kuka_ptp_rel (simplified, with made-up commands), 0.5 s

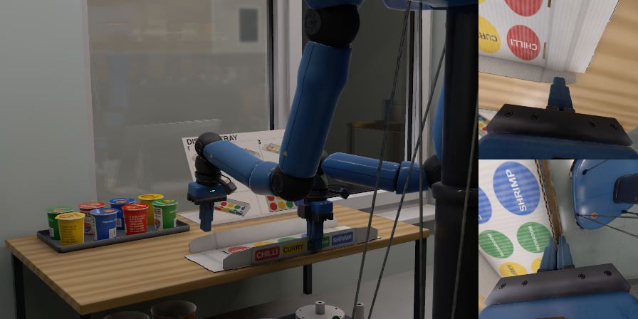R joints -39 3 97 0 -99 -49, 369 23 845, 0 0 -100, -100 2 0, 7. L joints 6 13 92 1 -97 -6, 543 258 895, 14 0 -99, 0 100 0, 0. Torso joints 750. Base. Camera -1017 1155 1357, 83 -54 -16, -54 -84 -2

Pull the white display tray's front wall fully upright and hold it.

R: PTP_REL {A1 -2.85, A2 -3.32, A3 3.94, A4 -0.10, A5 -0.75, A6 2.61}
R: GRIP(0.0)
L: PTP_REL {A1 0.00, A2 -0.03, A3 0.07, A4 0.00, A5 -0.02, A6 0.00}
